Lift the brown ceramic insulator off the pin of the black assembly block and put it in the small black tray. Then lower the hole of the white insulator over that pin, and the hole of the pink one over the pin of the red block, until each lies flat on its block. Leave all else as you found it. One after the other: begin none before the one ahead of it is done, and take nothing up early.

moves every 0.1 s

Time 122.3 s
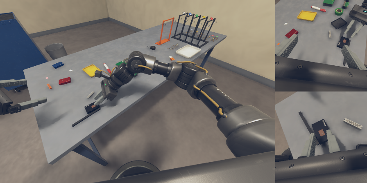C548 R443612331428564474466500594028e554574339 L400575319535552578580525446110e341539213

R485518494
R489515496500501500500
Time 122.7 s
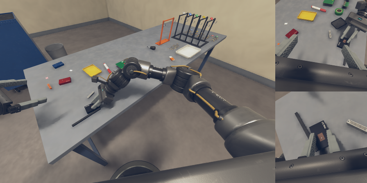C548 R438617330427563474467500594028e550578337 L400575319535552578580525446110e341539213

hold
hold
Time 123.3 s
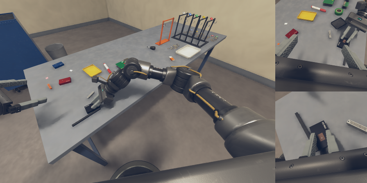C548 R438617330427563474466500594025e550579338 L400575319535552578580525446110e341539213

R501505500500500499497
hold
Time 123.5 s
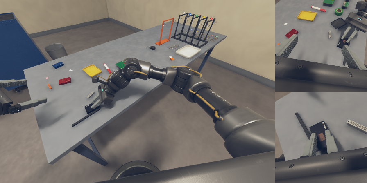C548 R438617330427563474466500594022e550579337 L400575319535552578580525446110e341539213

R501505500500500499497
hold
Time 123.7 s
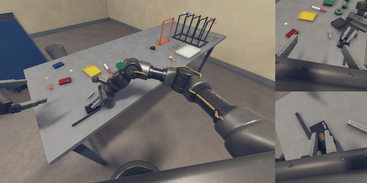C548 R438617329427563474466500594019e550579337 L400575319535552578580525446110e341539213

R501505501500501499497
hold
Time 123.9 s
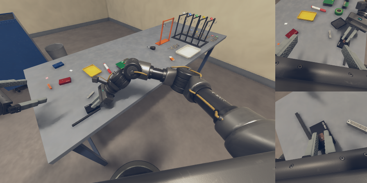C548 R438617330426563474467500594015e550579337 L400575319535552578580525446110e341539213

R501505500500500499497
hold
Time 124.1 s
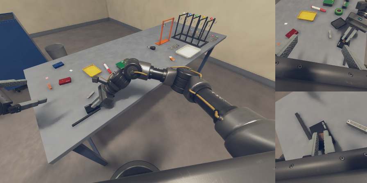C548 R438617330426562474467500594014e550579337 L400575319535552578580525446110e341539213

R501505500500500498497
hold
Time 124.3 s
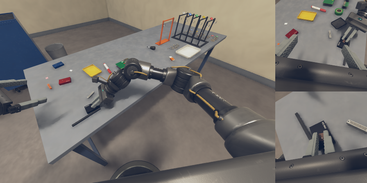C548 R438617330426563474467500594013e550579337 L400575319535552578580525446110e341539213

R501505500500500498497
R501505500500500499497
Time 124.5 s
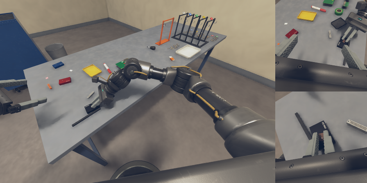C548 R438617330427563474467500594013e550579337 L400575319535552578580525446110e341539213

hold
R501505500500500499497
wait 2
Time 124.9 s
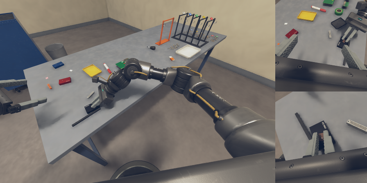C548 R438617330426563475467500594013e550579337 L400575319535552578580525446110e341539213

R501502500
R501499500
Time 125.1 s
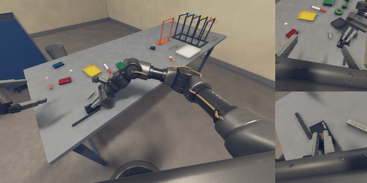C548 R439617329427563475467500594013e550579337 L400575319535552578580525446110e341539213

R501495500
R500493500
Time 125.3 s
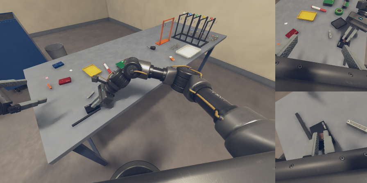C548 R439616329427563475467500594013e550578337 L401576319535552577580525446110e342539213

R500494500
hold
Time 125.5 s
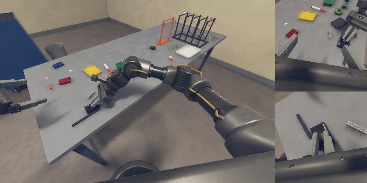C548 R439615329427563475467500594013e550577338 L400575319535552578580525446110e341539213

hold
hold
R503492505500502500496
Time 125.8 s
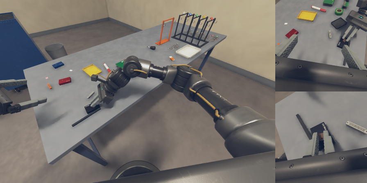C548 R439615329427563474467500594013e550577338 L401575319535552578580525446110e342539213

R506483512500505500508
R510478522500509500500
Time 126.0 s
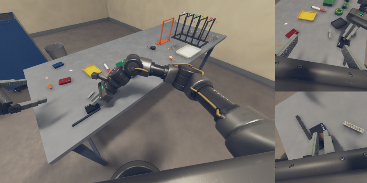C548 R440612332426563477470500595013e551575338 L401575319535552578580525446110e342539213

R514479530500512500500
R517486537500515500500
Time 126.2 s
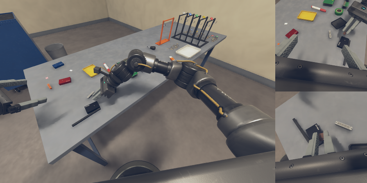C548 R442608338425564483478500598013e555573339 L401575319535552578580525446110e342539213

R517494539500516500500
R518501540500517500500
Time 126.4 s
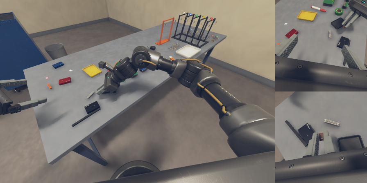C548 R446606346423564492489500599013e559572340 L400575319535552578580525446110e341539213

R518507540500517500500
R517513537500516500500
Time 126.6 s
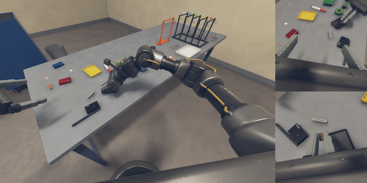C548 R450607354423564501501500600013e562573339 L400575319535552578580525446110e341539213

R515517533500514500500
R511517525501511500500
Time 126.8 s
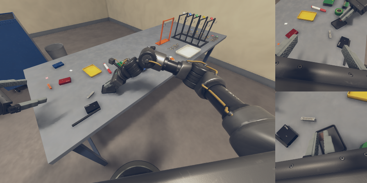C548 R453611361423564509512501599013e565575339 L400575319535552578580525446110e341539213

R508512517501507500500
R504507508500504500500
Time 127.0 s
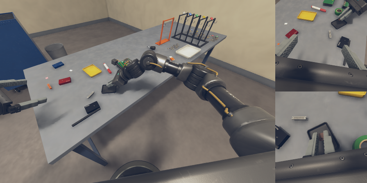C548 R454613365424564513517500598013e566577338 L400575319535552577580525446110e341539213

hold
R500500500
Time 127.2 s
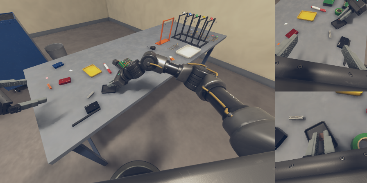C548 R455614366424564514519500598013e566578338 L400575319535552578580525446110e341539213

hold
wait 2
R497506497
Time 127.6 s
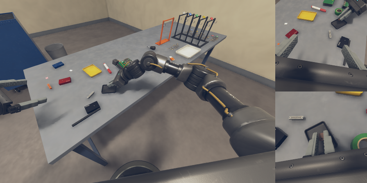C548 R455614366424564514519500598013e566577338 L400575319535552578580525446110e341539213

R493513496
R494515496
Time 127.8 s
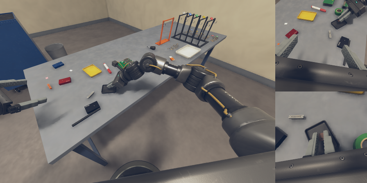C548 R453617365424564514518500598013e565579338 L400575319535552578580525446110e341539213

R498512499
hold
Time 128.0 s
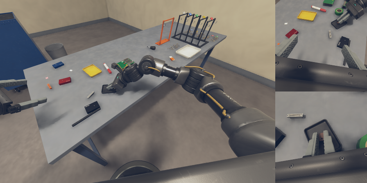C548 R453619364424564514519500598013e565581337 L401576319535552577580525446110e342539213

R501502500
hold
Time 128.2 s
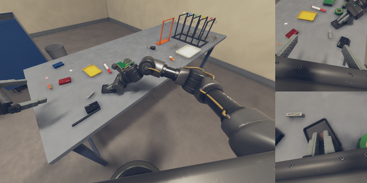C548 R453620364424563514519500598013e565581337 L400575319535552578580525446110e341539213

hold
R500500500500500500515
hold
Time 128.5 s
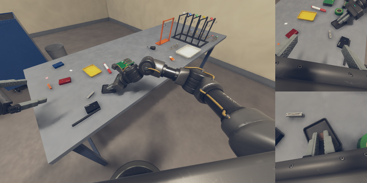C548 R453620364424564514519500598013e565581337 L401576319535552578580525446110e342539213

hold
hold
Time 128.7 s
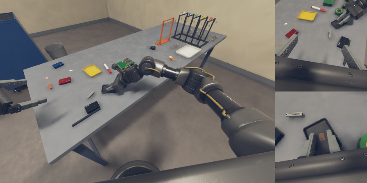C548 R453620364424563514519500598028e565581337 L400575319535552578580525446110e341539213

hold
hold
R502490500 L498503509499496500460
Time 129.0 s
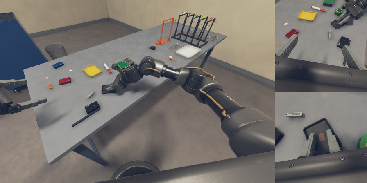C548 R453620364424563514519500598028e565581337 L401576319535552578580525446110e341539213

R505480499 L496506519498491499460
R512471498 L492509529498487498460e494568559
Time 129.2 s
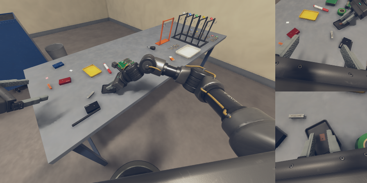C548 R454616364424563514519500598028e566579338 L400577323531553579583524450096e339547220

R520468497 L490510535498484498460e501565570
R525463496 L490511539497483498460e508540570
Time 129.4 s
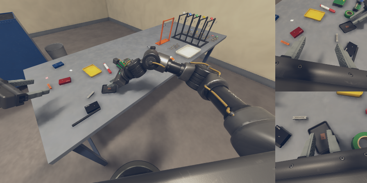C548 R458609363424564514519500598028e570575339 L398579329524554581589522459067e340561233

R527461495 L491512542497481498461e512520567
R523467495 L490513543497480498500e514503559
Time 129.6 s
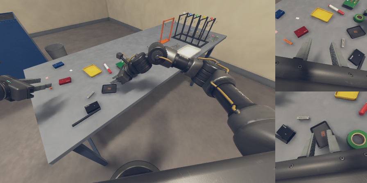C548 R463601363424563515519500598028e574571339 L396581338515555582594519470038e342565246

R517476497 L489514544497480498500e514496554
R509487498 L488514544497480498500e515491550
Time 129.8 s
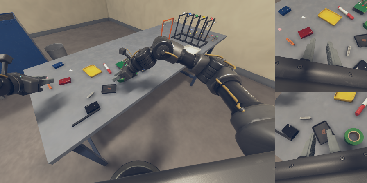C548 R467596362424563515519500598028e577567339 L393584347505557582597517483028e344565257

L487516543498479497500e517487545
L487516543498479497500e517484542
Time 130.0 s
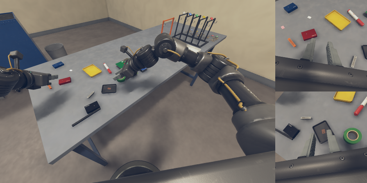C548 R468595362424563514519500598028e578566339 L391588356494559581599514497028e348563266

L487517543498479497500e520482542
L488517543499480497500e521483540
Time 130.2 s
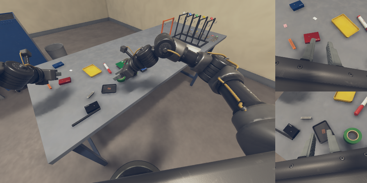C548 R468595362424563514519500598028e578566339 L389590363487560579599512507028e351559275

L488518543499480497500e525480539
L487520542499479496500e527488540
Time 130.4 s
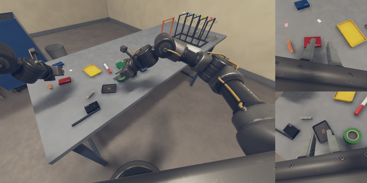C548 R468595362424564514519500598028e578566339 L386595374475561575597510524028e356556283

L487520543500479496500e530498540
L487523543500480496500
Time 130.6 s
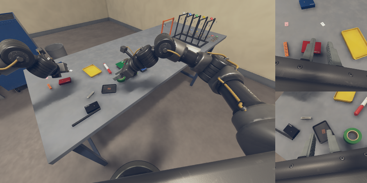C548 R468595362424563514519500598028e578566339 L383599382466563570592507538028e362555291

L487525543500480496500
L488526541501480497500
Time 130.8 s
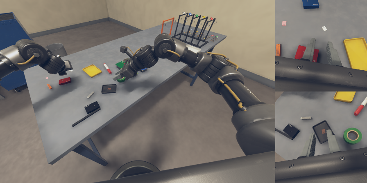C548 R468595362424564514519500598028e578567339 L381605392459564565586504551028e370557298

L489525538501482497500
L491522531501485498500
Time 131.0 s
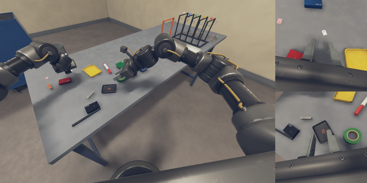C548 R468595362424564514519500598028e578566339 L378610399452565559579502561028e379559305

L493517522501489498500
L496510513501494499500
